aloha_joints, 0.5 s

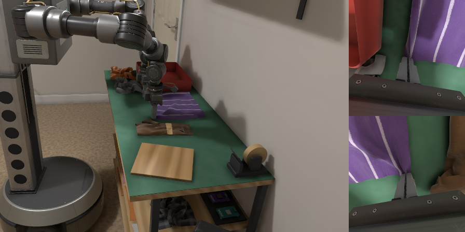R joints 95 24 -121 94 -61 2 -27, 534 -214 16, 0 0 -100, 12 -99 0, 2. L joints 92 0 -117 86 -64 4 3, 505 27 16, 0 0 -100, 12 -99 0, 2. Torso joints 675. Base. Camera 421 -1403 608, 15 88 -44, 99 -13 8
[1.614, -0.004, -2.038, 1.500, -1.110, 0.077, 0.058, 0.02, 1.651, 0.424, -2.107, 1.644, -1.060, 0.037, -0.480, 0.02, 0.675, 0.000, 0.000, 0.000]

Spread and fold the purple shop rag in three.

[1.605, 0.007, -2.042, 1.502, -1.104, 0.068, 0.054, 0.12, 1.642, 0.424, -2.113, 1.626, -1.058, 0.042, -0.496, 0.16, 0.675, 0.000, 0.000, 0.000]
